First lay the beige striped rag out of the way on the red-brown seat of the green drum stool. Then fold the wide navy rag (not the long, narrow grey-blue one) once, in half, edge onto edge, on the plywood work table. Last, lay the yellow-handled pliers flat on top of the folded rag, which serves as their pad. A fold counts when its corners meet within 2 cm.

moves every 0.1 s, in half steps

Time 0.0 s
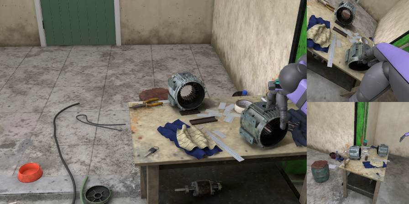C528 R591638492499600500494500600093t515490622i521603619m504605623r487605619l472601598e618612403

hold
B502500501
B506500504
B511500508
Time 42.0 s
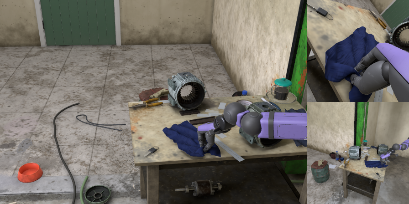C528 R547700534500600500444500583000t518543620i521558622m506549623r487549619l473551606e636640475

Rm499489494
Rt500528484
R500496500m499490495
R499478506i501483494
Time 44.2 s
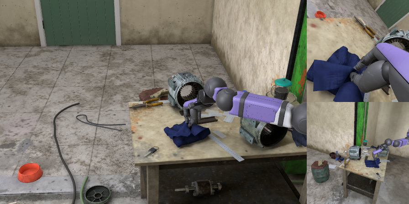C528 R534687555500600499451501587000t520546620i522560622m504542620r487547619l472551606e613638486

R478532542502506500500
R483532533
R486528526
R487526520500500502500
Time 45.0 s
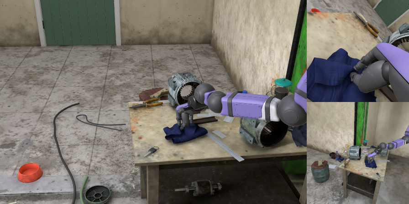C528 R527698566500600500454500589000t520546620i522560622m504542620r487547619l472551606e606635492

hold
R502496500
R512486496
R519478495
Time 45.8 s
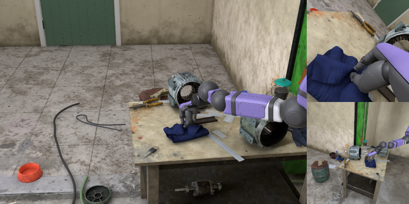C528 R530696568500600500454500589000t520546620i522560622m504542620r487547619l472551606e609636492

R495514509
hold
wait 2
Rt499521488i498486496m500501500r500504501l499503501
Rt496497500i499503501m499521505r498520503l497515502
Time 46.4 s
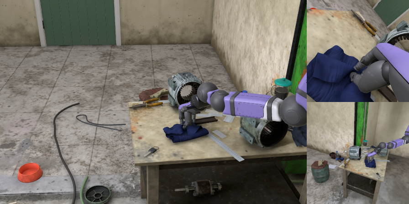C528 R530697568500600500454500589000t520547620i522561622m504542620r487548620l472551606e608636493

Rt495469503i499522501m498542505r499540502l497532500
Rt495460502i500528500m500544502r500539499l501532498
Rt498465500i500525499m501529498r502523497
Rt499480499r502509497
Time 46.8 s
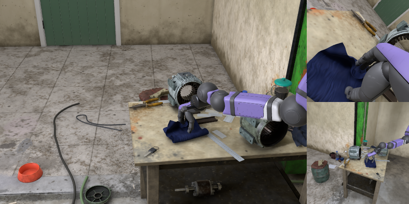C528 R530697568500600500454500589052t516516623i521583624m503584625r486587621l470583606e608636493

Rt499492499l502507498
Ri500501500l501505498
Rt500499500
hold
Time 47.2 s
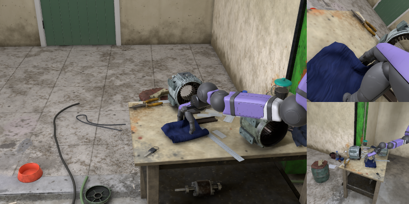C528 R530697568500600500454500589072t515504622i521591622m504591623r488592619l472591604e608636493

hold
hold
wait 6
R495498507
R489492520
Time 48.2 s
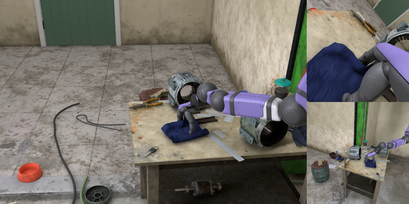C528 R529697569500600500454500589072t515504622i521591622m504591623r488592619l472591603e607635493

R484482529
R486474528
R489460522
R494444515
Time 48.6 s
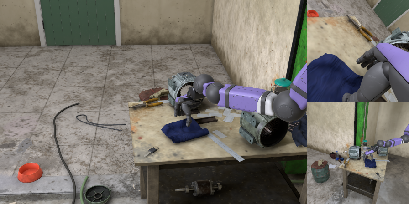C528 R527690575500600500454500589072t515504622i521591622m504591623r488592619l472591603e603634497

R495440509
R497452505
R498470500
R500486500
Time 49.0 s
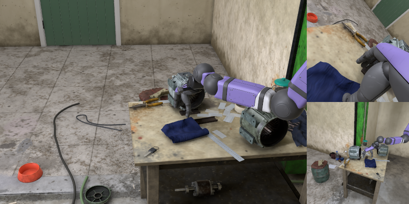C528 R526681576500600500454500589072t515504622i521591622m504591623r488592619l472591603e602633497

hold
hold
hold
R478496489502500498500
R454492476
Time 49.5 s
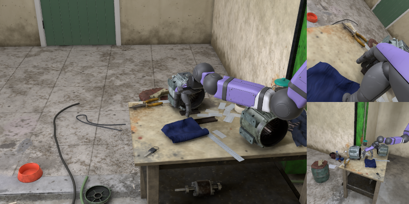C528 R526681575500600500454500589072t515504622i521591622m504591623r488592619l472591603e600632497

R426486464503500495500
R415486458503502493500
R408482453503502492500
R410482453503502492500
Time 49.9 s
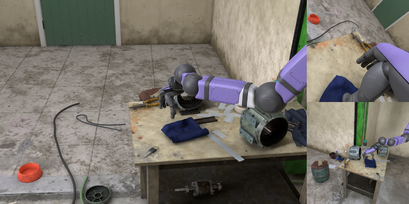C528 R508678566504600502455500589072t515504622i521591622m504591623r488592619l472591603e586626497

R429484460503502493500
R451488473503500495500
R478494487502500498500
hold
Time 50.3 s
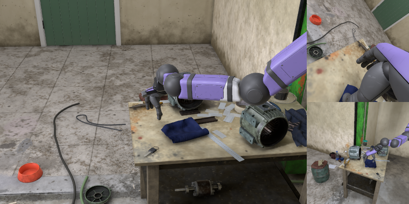C528 R497675560508600504456500590072t515504622i521591622m504591623r488592619l472591603e575619496

R500500500
hold
B500499500
B504495500
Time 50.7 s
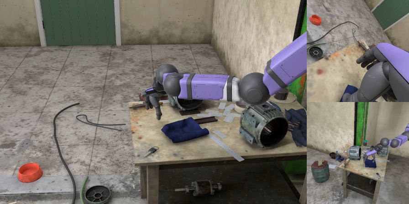C528 R497675560508600504456500590072t515504622i521591622m504591623r488592619l472591603e575619496

B512487500
B520477500
B527467500
B533460500
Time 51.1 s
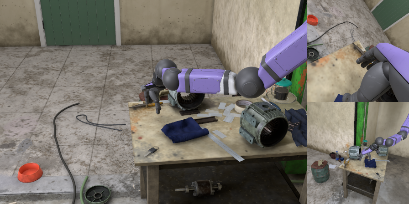C528 R496675574508600504456500590072t515504622i521591622m504591623r488592619l472591603e574619507

B538455501
B541451501
B542449500
B542450500
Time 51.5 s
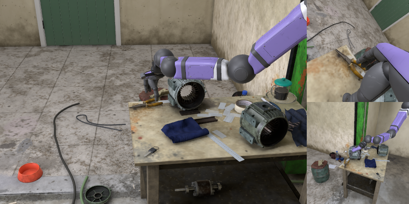C528 R495675598508600504456499590072t515504622i521591622m504591623r488592619l472591603e573619533

B540453500
B536457501
B530463501
B524471500
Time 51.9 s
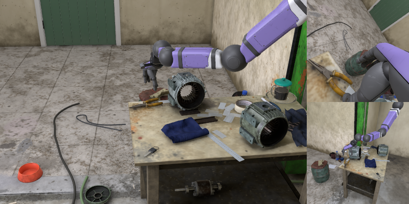C528 R493675624508600504456499590072t515504622i521591622m504591623r488592619l472591603e571619558

B517480500
B508490500
hold
hold
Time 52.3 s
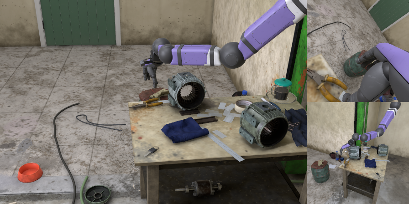C528 R493675629508600504456500590072t515504622i521591622m504591623r488592619l472591603e571619565

hold
hold
hold
hold
hold
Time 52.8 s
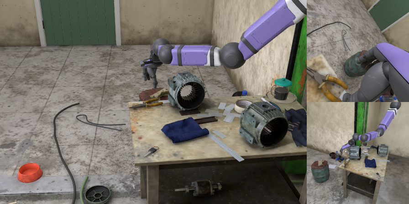C528 R493675629508600504456500590072t515504622i521591622m504591623r488592619l472591603e571619565

R495514495498500502500
R490528489497500505500
R489542483497500507500
R487546482495500509500
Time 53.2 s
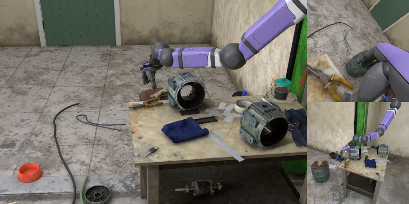C528 R491680627505600503455500590072t515504622i521591622m504591623r488592619l472591603e572619564

R491544483495502509500
R497534490497502508500
R497518494
hold
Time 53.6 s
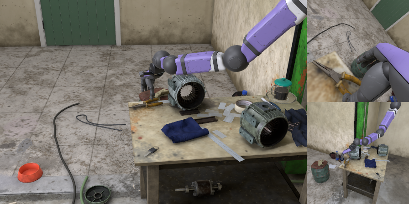C528 R490688624500600501456500590072t515504622i521591622m504591623r488592619l472591603e574621564

R498498500
hold
hold
hold
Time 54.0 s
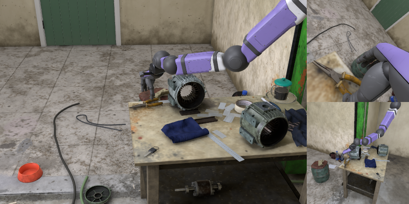C528 R490687624500600501456499590072t515504622i521591622m504591623r488592619l472591603e574621564

R500522500
R500544500
R502550500
R498542500
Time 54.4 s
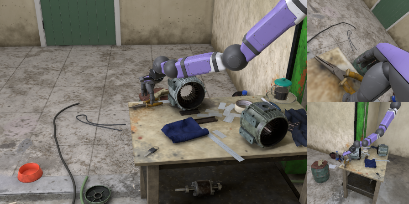C528 R490695624500600501456500590072t515504622i521591622m504591623r488592619l472591603e573620565

R498538500
R500532500
R502520500
hold
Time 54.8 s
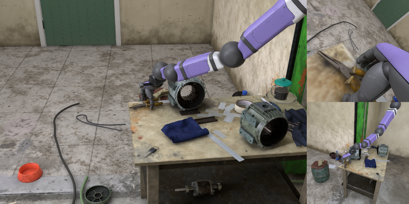C528 R489700624500600500456500590073t514503622i521591622m504591623r488592619l472591603e571618566

R504508497500500500500t501501500
hold
Rt501505500i500496501m500496500r500495500l500501500
Ri500495501m500495500l500500501
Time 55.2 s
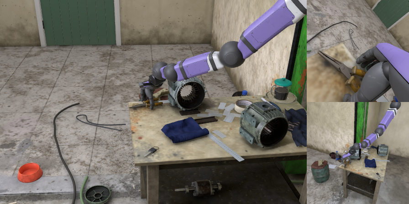C528 R489700624500600499456500590071t513503622i521589623m504589623r488589619l472592603e571618566

Ri500495500m500495500r500495500
Ri500496500m500500499r500495500l500497501
Ri500497500r500495500l500496501
Rt501505500i500495500r500495500
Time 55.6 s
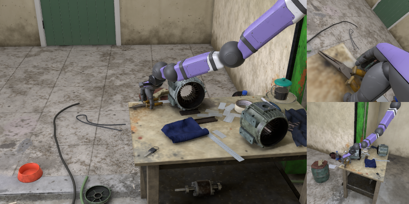C528 R489700624500600499456501590067t514505622i521584623m504589622r488584619l472589604e571618566

Rt501505500i500495500r500495500l500499500
Rt501505500m500500501r500495500l500502500
Rt501505500i500496500r500495500l500503499
Rt501505500i500495500r500501500l500501500
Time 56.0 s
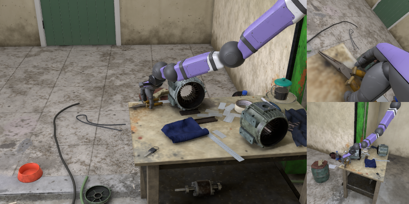C528 R489700624500600499456500590060t514509622i521578623m504589623r488578619l472590604e571618566

Rt501505500i500495500l500497501
Rt501506500i500495500
Ri500494500l500496501
Rt500505500i500499500
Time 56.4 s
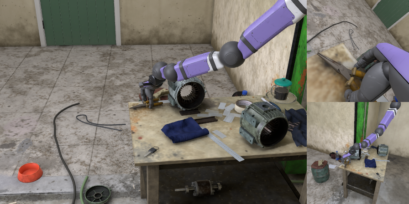C528 R489700624500600500456500590054t515511622i521572623m504589623r488581619l472586605e571618566

Rt500505500
Rt500505500
Rt500506500l500501500
hold
Rl501500500
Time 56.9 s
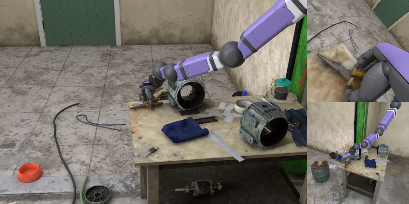C528 R489700624500600499456500590054t515512622i521573623m504590623r488581619l472586605e571618566

R506508501l501497501
hold
Rl500497501
Rt501507499i500496499m500499499r500499500l500494501
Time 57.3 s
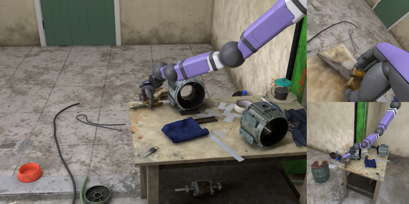C528 R489700624500600499456500590054t515512622i521573623m504590623r488581619l473583606e571618566

Rt502520496i500489498m500495499r500498500
Rt503532492i499484497m500491499r500496500
Rt503532491i499484497m500491500r500495500
Ri499481496m500492500r500494499l500498501
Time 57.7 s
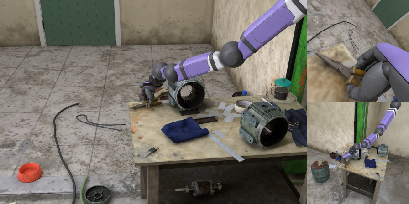C528 R489700624500600500456500590040t516521621i520571623m504581622r488580620l473578607e571618566

Rt502528491i500478494l500497501
Rt502529490i500475493m500496499r500493499l500495501
Rt502530489i500474493l500495500
hold
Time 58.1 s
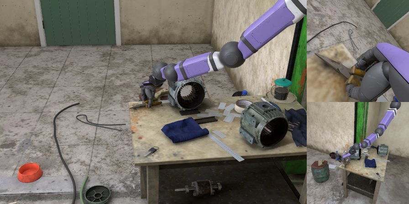C528 R489700624500600500456500590038t516521621i522570623m504579622r488580619l473572608e571618566

hold
R504504497
R504486497
R504466497
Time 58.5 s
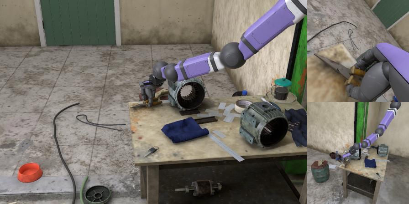C528 R490699624500600500456500590038t516521621i522569623m504579622r488580619l472571607e572619566

R502454500
R498454500
R498470500
hold
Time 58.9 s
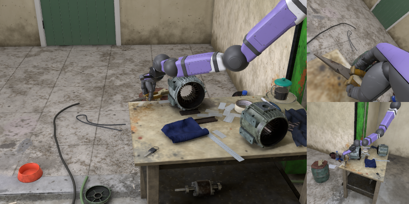C528 R490691624500600500456500590038t516521621i522569623m504579622r488580619l472571607e574621564

hold
hold
B498503500
B492510500
B483520500
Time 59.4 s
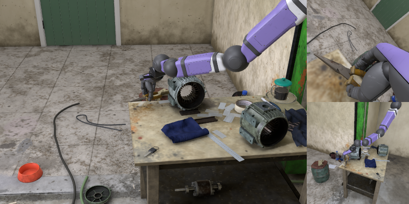C528 R490691622500600500456500590038t516521621i522569623m504579622r488580619l472571607e574621562

B475530500
B468539501
B463545501
Rt501532489m500498500r501493499 B459548500
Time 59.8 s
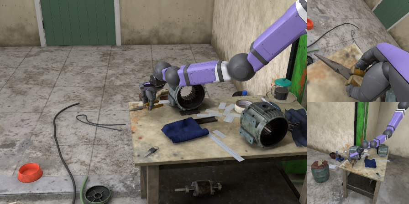C528 R491691602500600500456500590038t516521621i522569623m504579622r488580619l472571607e575621542

B459549500
B461548501
B464543501
B469537500
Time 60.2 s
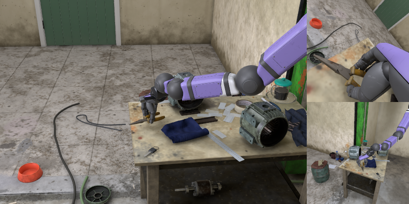C528 R492691572500600500456500590038t515520622i523569623m504579622r489580619l472571607e577621516

B477529500
B485519500
B493508500
hold
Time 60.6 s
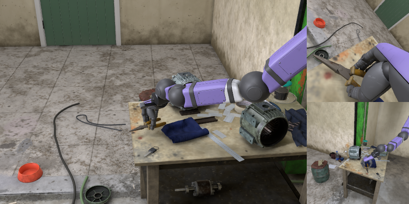C528 R493691563500600500456500590038t515520622i523568623m504579622r489580619l472571607e577621504

hold
hold
R500500498t503532489
hold
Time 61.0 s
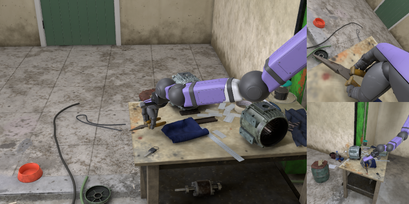C528 R493691564500600500456500590038t515520622i523569623m504579622r489580619l472571607e577621505

hold
hold
R523492503500504500500
R549484505500508500500
R582482507500512500500
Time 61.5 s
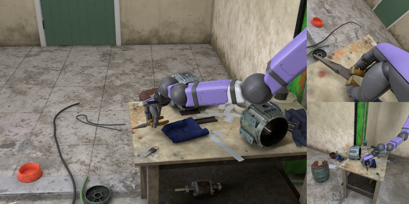C528 R497689565500600500459500591038t515520622i523568623m504579622r489580619l472571607e581624504

R598480508500516500500t504532489i497476493m500498500
R606480509500518498500
R606486509500518498500
R594502509500518498500
